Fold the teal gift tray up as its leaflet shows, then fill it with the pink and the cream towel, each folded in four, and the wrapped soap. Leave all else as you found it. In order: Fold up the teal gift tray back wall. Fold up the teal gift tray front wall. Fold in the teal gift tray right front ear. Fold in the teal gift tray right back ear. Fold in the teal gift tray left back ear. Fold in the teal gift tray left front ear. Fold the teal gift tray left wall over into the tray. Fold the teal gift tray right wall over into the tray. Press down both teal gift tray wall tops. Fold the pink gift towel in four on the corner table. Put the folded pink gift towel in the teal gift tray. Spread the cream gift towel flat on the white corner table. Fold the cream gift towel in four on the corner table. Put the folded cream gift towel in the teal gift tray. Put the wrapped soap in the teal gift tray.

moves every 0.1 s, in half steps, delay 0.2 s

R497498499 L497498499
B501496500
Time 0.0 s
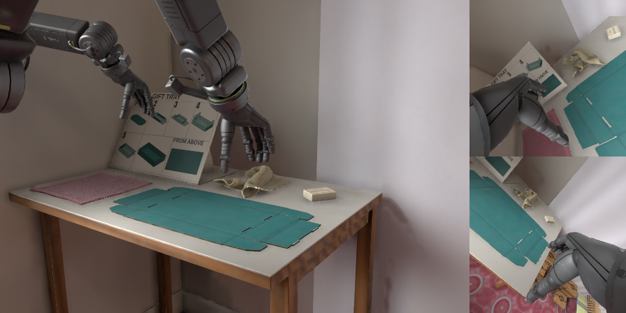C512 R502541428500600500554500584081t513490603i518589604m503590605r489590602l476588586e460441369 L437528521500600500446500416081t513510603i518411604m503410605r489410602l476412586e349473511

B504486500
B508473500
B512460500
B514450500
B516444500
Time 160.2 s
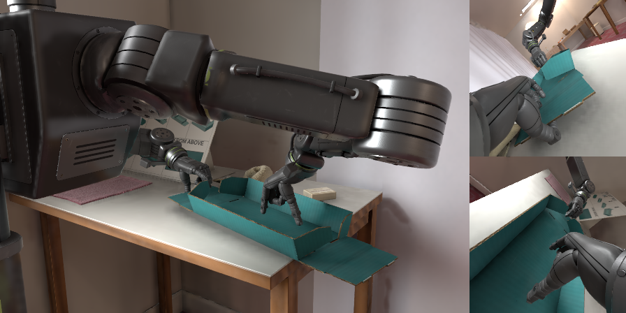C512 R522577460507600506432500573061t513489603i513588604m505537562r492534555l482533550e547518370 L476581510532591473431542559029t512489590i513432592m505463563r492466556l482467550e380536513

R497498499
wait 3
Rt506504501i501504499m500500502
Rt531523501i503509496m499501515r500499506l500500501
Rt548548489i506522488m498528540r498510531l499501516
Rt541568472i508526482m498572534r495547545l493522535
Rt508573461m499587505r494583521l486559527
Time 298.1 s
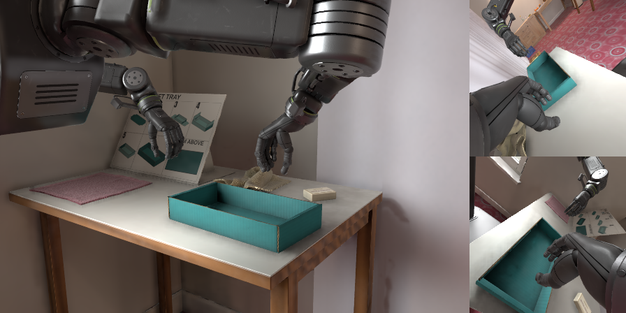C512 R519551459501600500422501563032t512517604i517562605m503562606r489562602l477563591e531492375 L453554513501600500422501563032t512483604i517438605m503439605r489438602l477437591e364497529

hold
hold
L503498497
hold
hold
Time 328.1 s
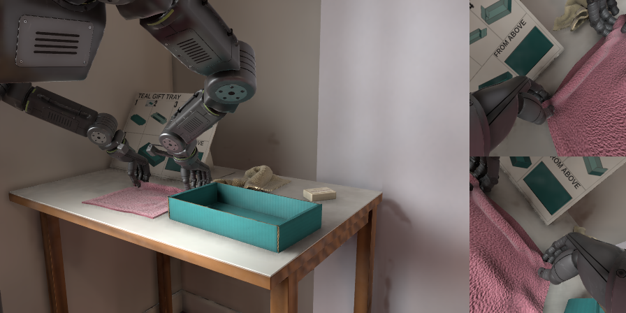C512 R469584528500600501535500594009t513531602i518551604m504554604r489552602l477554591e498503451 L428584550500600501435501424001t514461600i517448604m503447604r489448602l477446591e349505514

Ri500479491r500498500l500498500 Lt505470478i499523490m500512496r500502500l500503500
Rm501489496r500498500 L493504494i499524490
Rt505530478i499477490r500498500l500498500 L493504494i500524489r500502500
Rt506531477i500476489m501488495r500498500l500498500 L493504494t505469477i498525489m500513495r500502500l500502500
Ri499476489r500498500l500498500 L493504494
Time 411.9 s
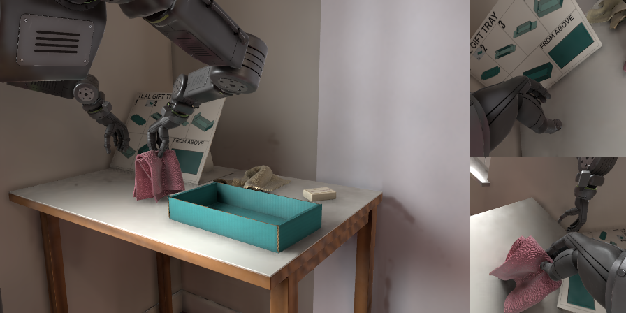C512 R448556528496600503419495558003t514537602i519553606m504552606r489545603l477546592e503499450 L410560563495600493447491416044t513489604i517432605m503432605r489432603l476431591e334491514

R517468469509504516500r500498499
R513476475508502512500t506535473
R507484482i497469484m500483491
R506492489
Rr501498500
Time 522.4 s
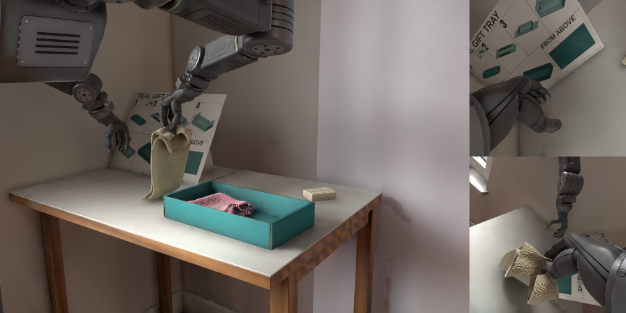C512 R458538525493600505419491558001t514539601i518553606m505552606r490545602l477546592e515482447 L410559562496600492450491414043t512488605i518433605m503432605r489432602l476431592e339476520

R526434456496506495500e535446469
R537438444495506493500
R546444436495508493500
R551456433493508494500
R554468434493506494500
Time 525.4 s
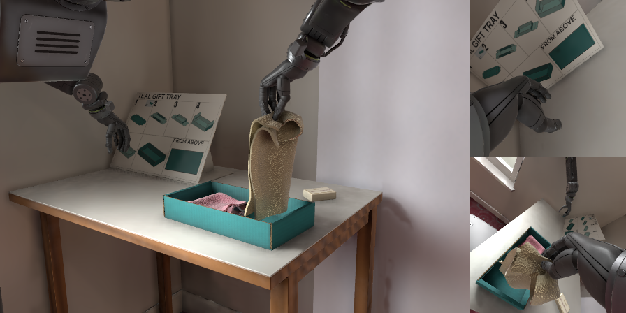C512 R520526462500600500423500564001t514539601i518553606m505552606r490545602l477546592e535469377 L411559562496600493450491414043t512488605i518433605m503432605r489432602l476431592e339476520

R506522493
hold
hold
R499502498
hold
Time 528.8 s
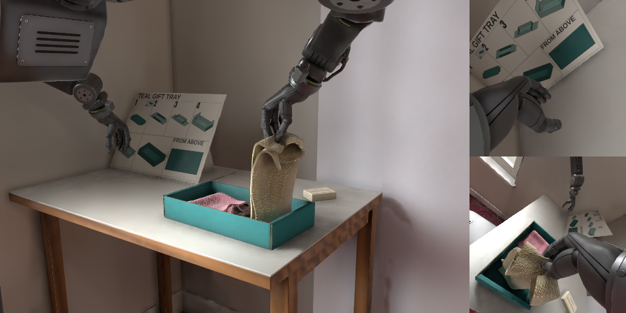C512 R521537463500600499423500564001t514539601i518553606m505552606r490545602l477546592e536472380 L411559562496600493450491414043t512488605i518433605m503432605r489432602l476431592e339476520

R465512524e504504529
R466510526502500499500e504504533
R465510524
R467510524501500497500
R469512523498500496500
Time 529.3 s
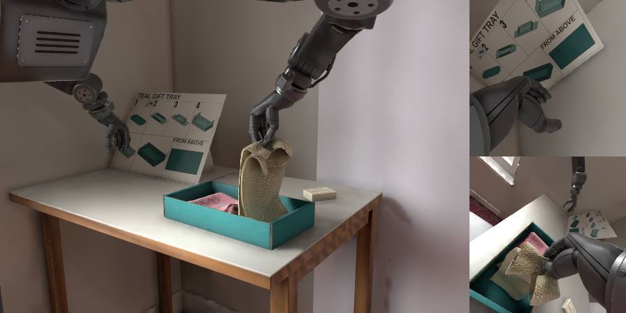C512 R515541469500600500423500564001t514539601i518553606m505552606r490545602l477546592e536473385 L411559562496600493450491414043t512488605i518433605m503432605r489432602l476431592e339476520

R469516523495500493500
R469520523494500492500
R470524522491500491500
R470528522491500489500
R473530518491502489500
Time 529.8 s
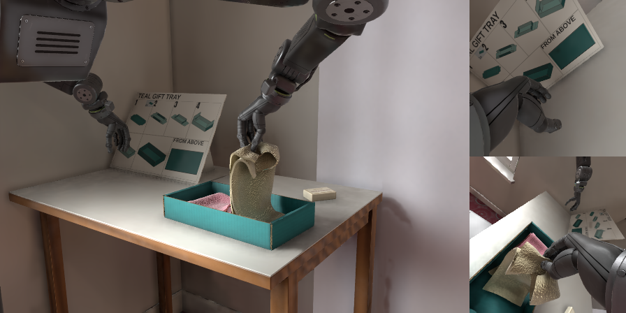C512 R509544474503600497423504564001t514539602i518553606m505552606r490545602l477546592e537474392 L411559562496600493450491414043t512488605i518433605m503432605r489432602l476431592e339476520

R477532517492502488500
R482532513494500492500
R484534509
R485536506
R487538506
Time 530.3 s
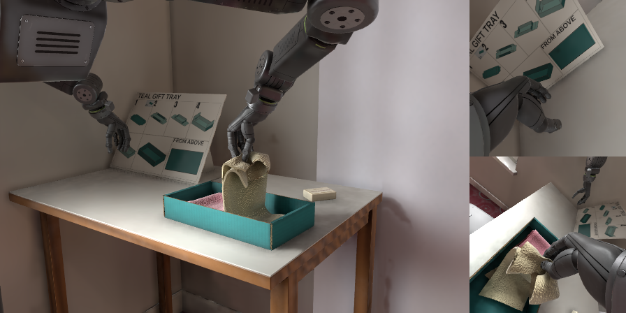C512 R504550477510599491424513564001t514539602i518552606m505552606r490545602l477546592e537475401 L411559562496600493450491414043t512488605i518433605m503432605r489432602l476431592e339476520

R489536505
R493534503
R494530501
R496524500e497508512
R497518499e498504510
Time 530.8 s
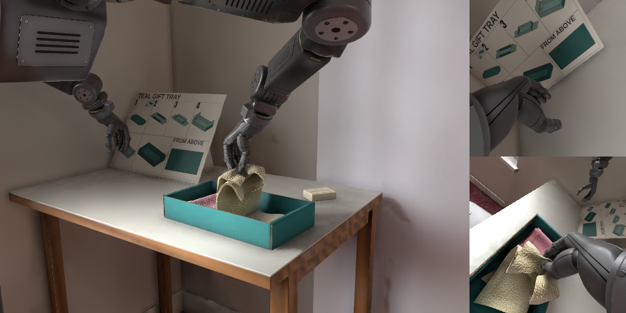C512 R502558479510599491424514563001t514538602i518552606m505552606r490545602l477546592e536479405 L411559562496600493450491414043t512488605i518433605m503432605r489432602l476431592e339476520

R499512498
R499506498
hold
hold
hold
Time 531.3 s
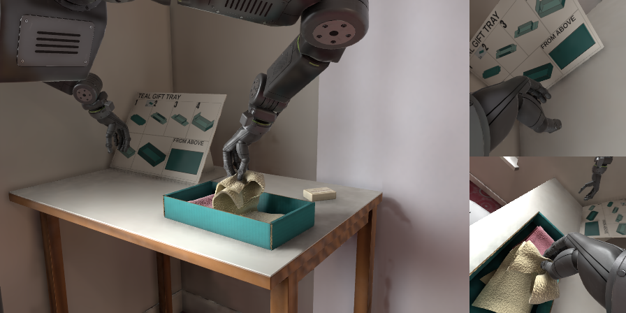C512 R502561479511599491424514563001t514538602i518552606m505552606r490545602l477546592e535480407 L411559562496600493450491414043t512488605i518433605m503432605r489432602l476431592e339476520

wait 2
R501496497
R502492495
R508484492
R510476489
R515464485
R518456481
R525446478
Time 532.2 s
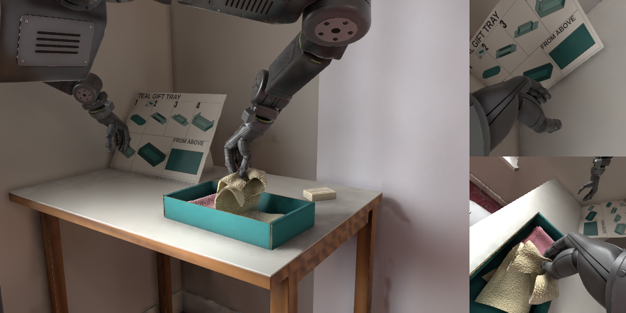C512 R503558478511599491424514563001t514538602i518552606m505552606r490545602l477546592e536479405 L411559562496600493450491414043t512488605i518433605m503432605r489432602l476431592e339476520

R528442474
R532436473
R531434471
R531434471
R531430471
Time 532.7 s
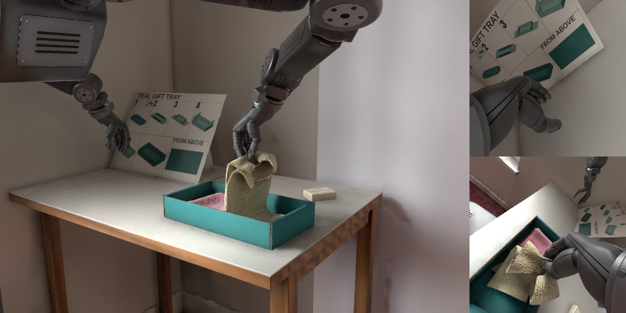C512 R508549474511599491424514564001t514538602i518552606m505552606r490545602l477546592e537475398 L411559562496600493450491414043t512488605i518433605m503432605r489432602l476431592e339476520

R531430471e501468462
R533430470
R535436469
R536442467
R537448466
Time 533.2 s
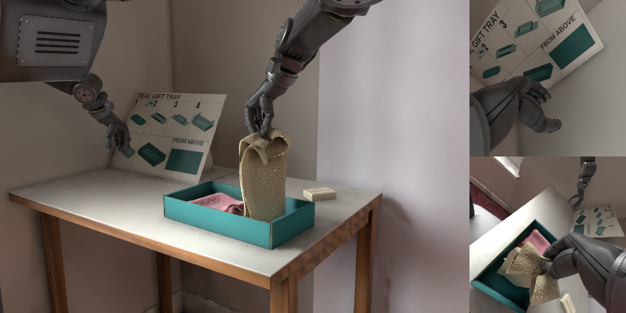C512 R515534468511599491424514564001t514539602i518552606m505552606r490545602l477546592e537469389 L411559562496600493450491414043t512488605i518433605m503432605r489432602l476431592e339476520

R540456462
R546464460
R550470456
R553474452
R556480449
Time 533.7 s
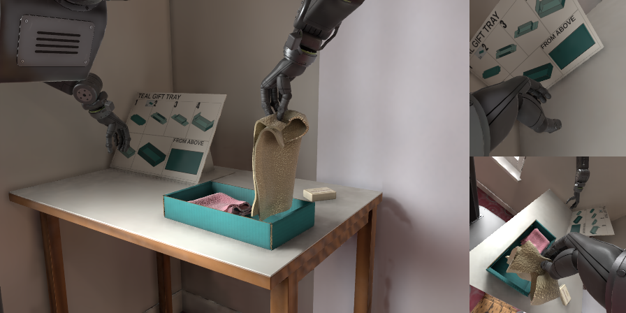C512 R523525461511599491424514564001t514539602i518552606m505552606r490545602l477546592e536467380 L411559562496600493450491414043t512488605i518433605m503432605r489432602l476431592e339476520

R556488449
R559498450
R555516452
R554530454
R541542464
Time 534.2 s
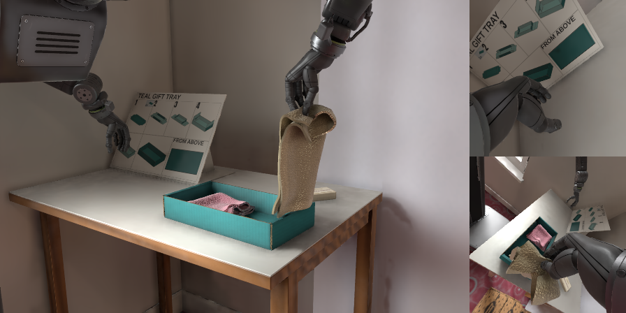C512 R534522451510599491424513564001t514538602i518552606m505552606r490545602l477546592e534466372 L411559562496600493450491414043t512488605i518433605m503432605r489432602l476431592e339476520

R524544476
R510544489
R504538494
R499530498
R497520499
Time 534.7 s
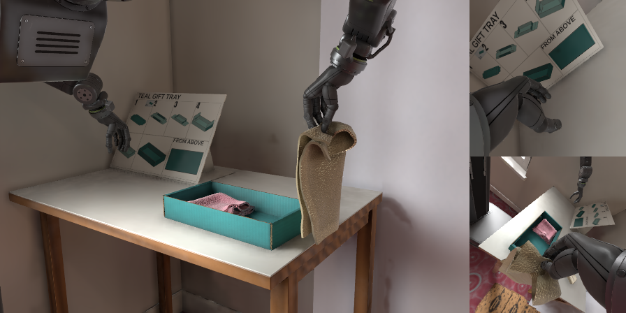C512 R541530446510599491424514564001t514539602i518552606m505552606r490545602l477546592e533468369 L411559562496600493450491414043t512488605i518433605m503432605r489432602l476431592e339476520

R497512499
hold
hold
hold
hold
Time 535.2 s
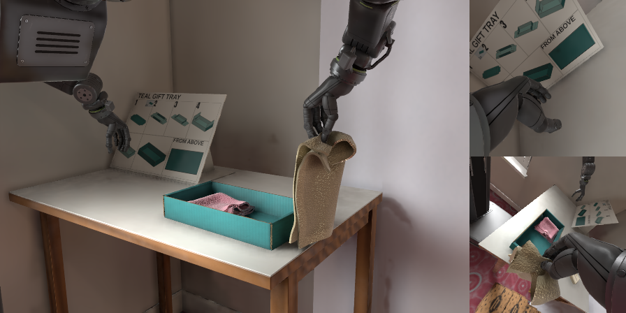C512 R541534446511599491424514563001t514538602i518552606m505552606r490545602l477546592e533468370 L411559562496600493450491414043t512488605i518433605m503432605r489432602l476431592e339476520

hold
hold
hold
hold
hold
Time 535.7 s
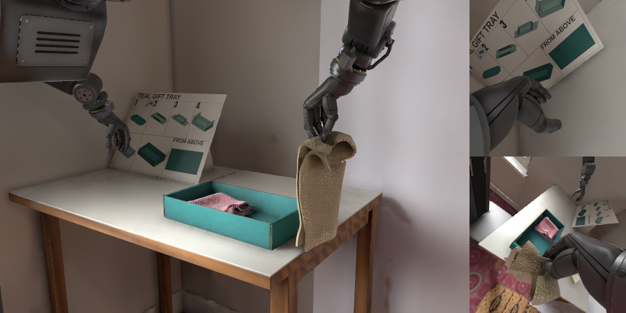C512 R541534446511599491424514563001t514538602i518552606m505552606r490545602l477546592e533469370 L411559562496600493450491414043t512488605i518433605m503432605r489432602l476431592e339476520

hold
hold
hold
hold
hold
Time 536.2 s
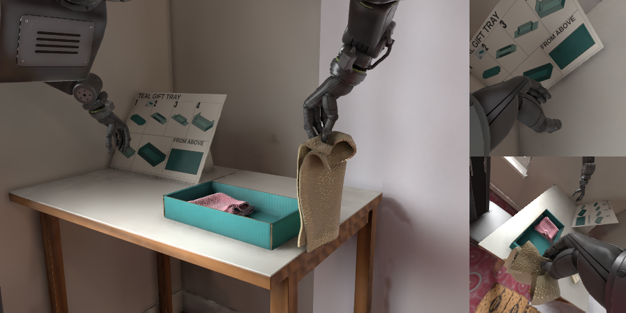C512 R541534446511599491424514563001t514538602i518552606m505552606r490545602l477546592e533468370 L411559562496600493450491414043t512488605i518433605m503432605r489432602l476431592e339476520

hold
hold
hold
hold
hold
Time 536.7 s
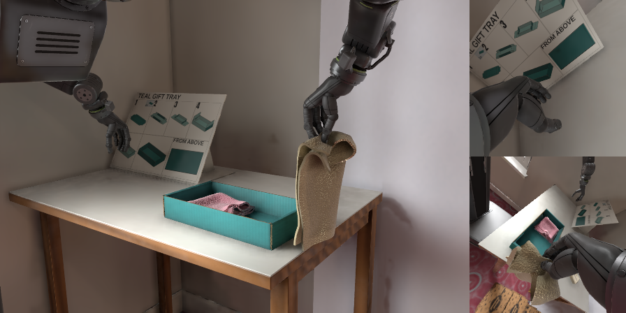C512 R541534446511599491424514563001t514538602i518552606m505552606r490545602l477546592e533468370 L411559562496600493450491414043t512488605i518433605m503432605r489432602l476431592e339476520

hold
hold
hold
hold
hold
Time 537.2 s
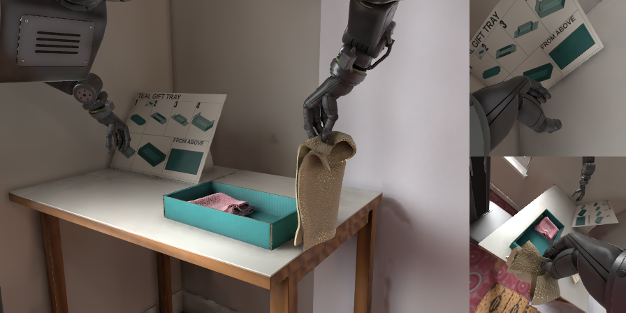C512 R541534446511599491424514563001t514538602i518552606m505552606r490545602l477546592e533468370 L411559562496600493450491414043t512488605i518433605m503432605r489432602l476431592e339476520

hold
hold
hold
hold
hold
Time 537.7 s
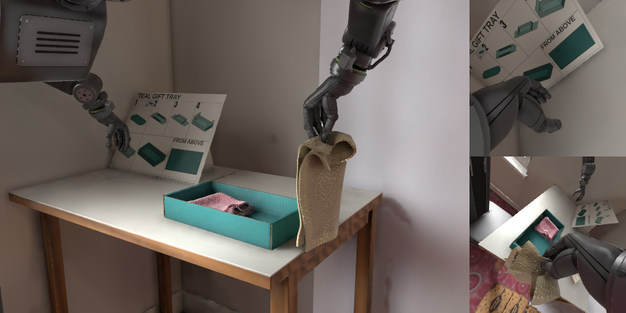C512 R541534446511599491424514563001t514538602i518552606m505552606r490545602l477546592e533468370 L411559562496600493450491414043t512488605i518433605m503432605r489432602l476431592e339476520

hold
hold
hold
hold
hold
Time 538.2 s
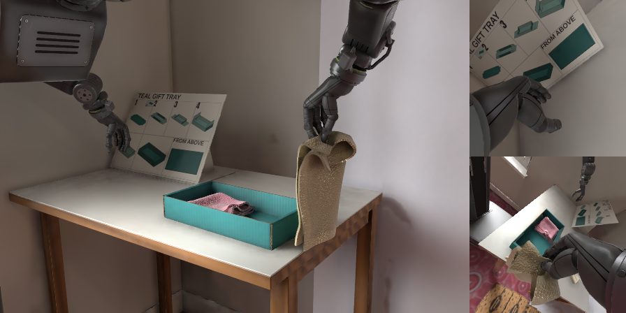C512 R541534446511599491424514563001t514538602i518552606m505552606r490545602l477546592e533468370 L411559562496600493450491414043t512488605i518433605m503432605r489432602l476431592e339476520

hold
hold
hold
hold
hold
R497498499
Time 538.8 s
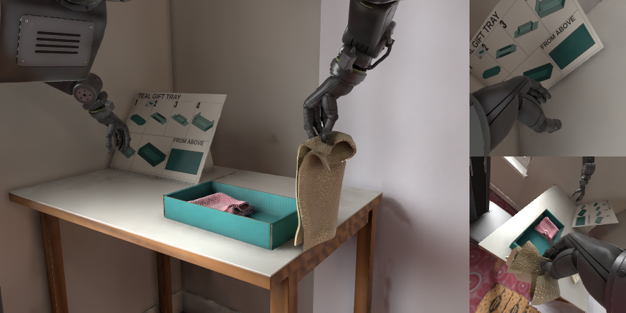C512 R541534446511599491424514563001t514538602i518552606m505552606r490545602l477546592e533468370 L411559562496600493450491414043t512488605i518433605m503432605r489432602l476431592e339476520

R496500500
R491502504
R488504508
R483504512
R480506513
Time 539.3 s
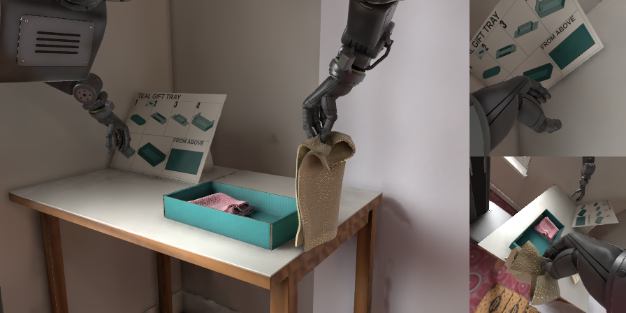C512 R541534446511599491424514564001t514538602i518552606m505552606r490545602l477546592e533469370 L411559562496600493450491414043t512488605i518433605m503432605r489432602l476431592e339476520

R475510518
R471514519
R469516523
R469518523e508498523
R467520524
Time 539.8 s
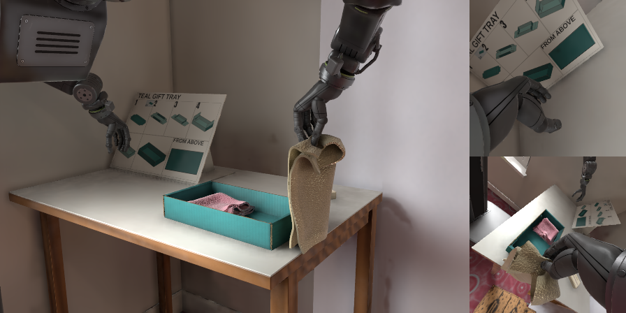C512 R537537450511599491424514563001t514538602i518552606m505552606r490545602l477546592e534469372 L411559562496600493450491414043t512488605i518433605m503432605r489432602l476431592e339476520

R469520523
R469522523
R470524522
R470526520
R470528520
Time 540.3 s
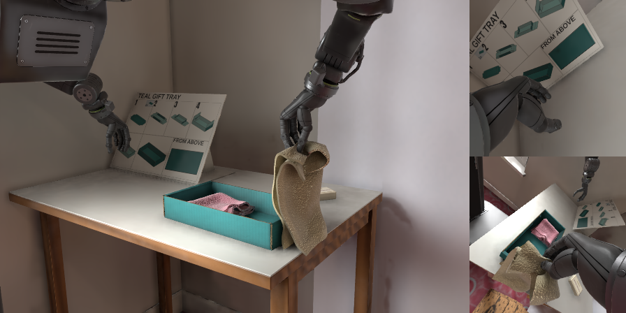C512 R531541455511599491424514563001t514538602i518552606m505552606r490545602l477546592e535469376 L411559562496600493450491414043t512488605i518433605m503432605r489432602l476431592e339476520

R470528522
R470528522
R472528521
R472528521
R471528519
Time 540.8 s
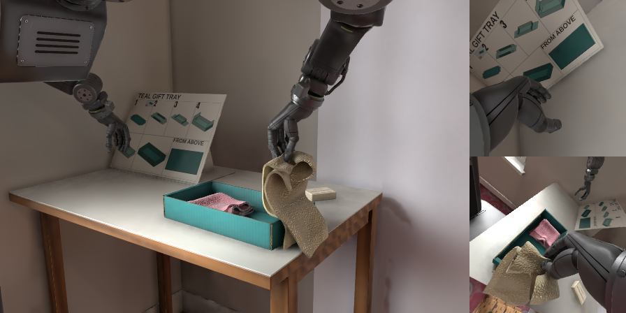C512 R525546459511599491424514563001t514538602i518552606m505552606r490545602l477546592e536471382 L411559562496600493450491414043t512488605i518433605m503432605r489432602l476431592e339476520

R471528519
R471528519
R472528521
R470528522
R470526522
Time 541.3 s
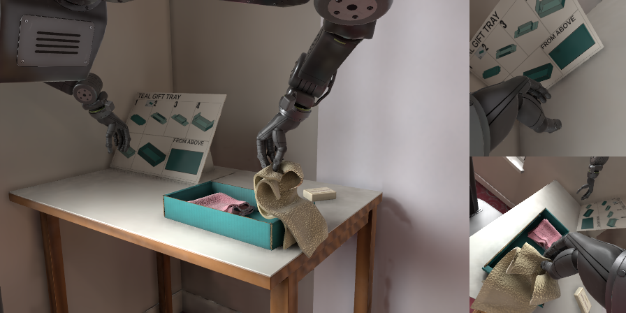C512 R520552463511599491424514563001t514538602i518552606m505552606r490545602l477546592e537474387 L411559562496600493450491414043t512488605i518433605m503432605r489432602l476431592e339476520

R470526520
R470526520
R470526520
R470524522e498508540
R470522522
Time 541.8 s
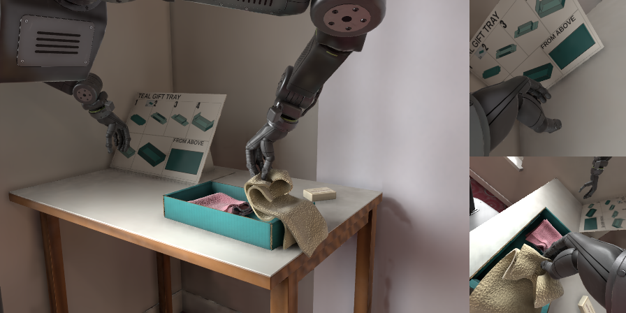C512 R514558468511599491424514563001t514539602i518552606m505552606r490545602l477546592e537477394 L411559562496600493450491414043t512488605i518433605m503432605r489432602l476431592e339476520

R470520522
R472516521
R475512518
R480510513
R483506510
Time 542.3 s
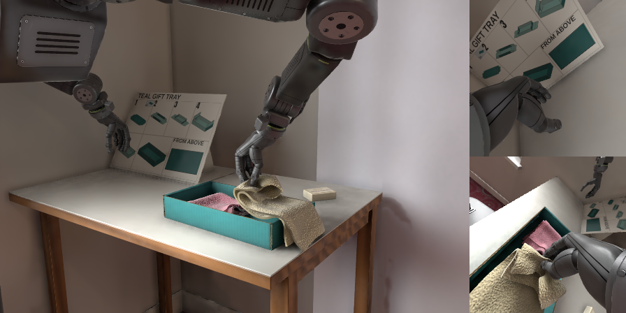C512 R508563473511599491424514563001t514539602i518552606m505552606r490545602l477546592e536479400 L411559562496600493450491414043t512488605i518433605m503432605r489432602l476431592e339476520

R488504508
R492502506
hold
hold
hold
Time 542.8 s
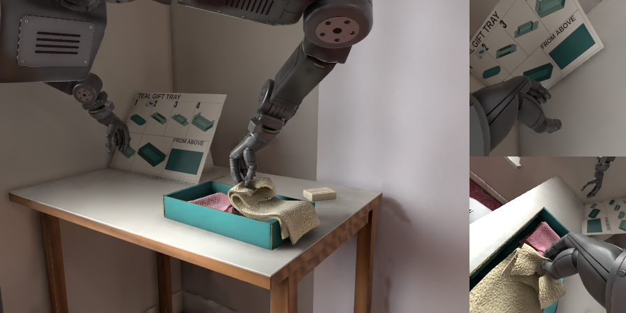C512 R506564475511599491424514563001t514539602i518552606m505552606r490545602l477546592e536480404 L411559562496600493450491414043t512488605i518433605m503432605r489432602l476431592e339476520

hold
hold
hold
hold
hold
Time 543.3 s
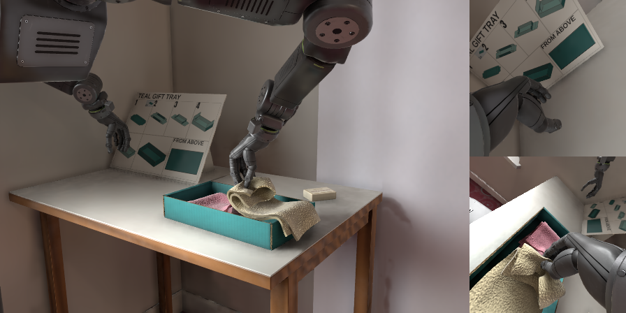C512 R505564475511599491424514563001t514539602i518552606m505552606r490545602l477546592e536480404 L411559562496600493450491414043t512488605i518433605m503432605r489432602l476431592e339476520

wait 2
R497500499
R494500501
R491502504
R487502506
R486504508
R486504508
R486504508
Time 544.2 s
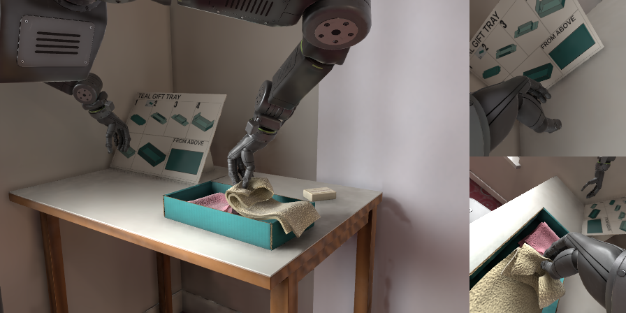C512 R504565476511599491424514563001t514539602i518552606m505552606r490545602l477546592e535480405 L411559562496600493450491414043t512488605i518433605m503432605r489432602l476431592e339476520

R486504508
R485504511
R485504511
R485504511
R486504508
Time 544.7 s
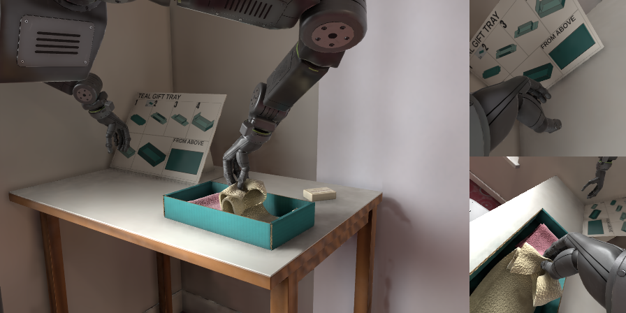C512 R501566478511599491424514563001t514539602i518552606m505552606r490545602l477546592e535481408 L411559562496600493450491414043t512488605i518433605m503432605r489432602l476431592e339476520

R488504508
hold
hold
hold
R497498499
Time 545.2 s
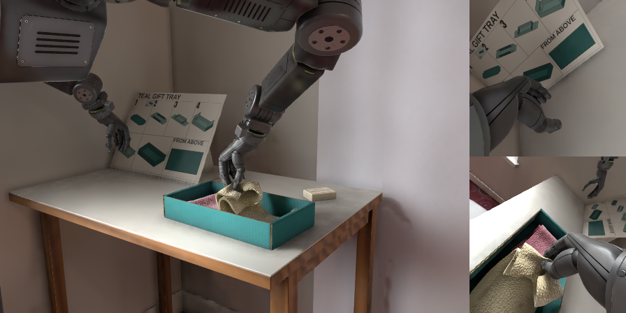C512 R499567480511599491424514563001t514539602i518552606m505552606r490545602l477546592e534482410 L411559562496600493450491414043t512488605i518433605m503432605r489432602l476431592e339476520

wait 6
R499500498
R498502501499500498500
R496504502498500496500
R495504504496500495500
R492506508495500493500
R491508510493500490500
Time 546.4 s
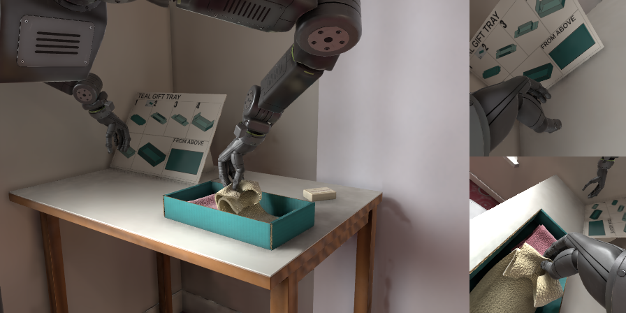C512 R499567481511599491424515563001t514539602i518552606m505552606r490545602l477546592e534482411 L411559562496600493450491414043t512488605i518433605m503432605r489432602l476431592e339476520

R492510508492500488500
R495510504491500489500
R498510501490502487500
R500508500490500487500
R501508497490500487500
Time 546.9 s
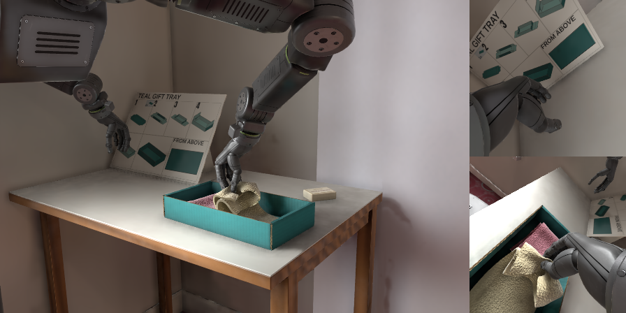C512 R498569482517598486425522563001t514538602i518552606m505552606r490545602l477546592e533482416 L411559562496600493450491414043t512488605i518433605m503432605r489432602l476431592e339476520

R501506497490500487500m499484493e491490530
R503506497490500487500
R505506496490500487500t506535473i498472486
R507506495490500487500t506535473r500499500l500499500
R508506492491500489500t506536473
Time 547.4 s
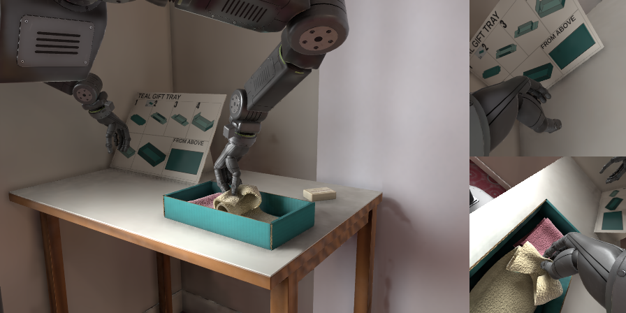C512 R498570482524595480427532561000t514538602i518552606m502551605r490544602l477546592e531481422 L411559562496600493450491414043t512488605i518433605m503432605r489432602l476431592e339476520

R509506490491500489500
R511506486491500489500
R517506484491500489500t506536472i498471486
R519506483491500489500
R521504482491500489500r500499500
